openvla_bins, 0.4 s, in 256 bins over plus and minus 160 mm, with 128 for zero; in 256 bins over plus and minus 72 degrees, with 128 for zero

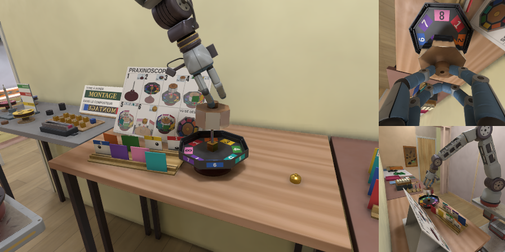R 75 -78 625, 46 82 34, -2 -37 93, 22, tips 19 -18 145, 18 20 146, -18 5 141, -18 -5 141. Base. Camera 380, -5 -93 -37

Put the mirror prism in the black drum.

127 145 135 129 127 123 15 127 128 129 129 127 128 128 128 128 128 128 128 128 128 128
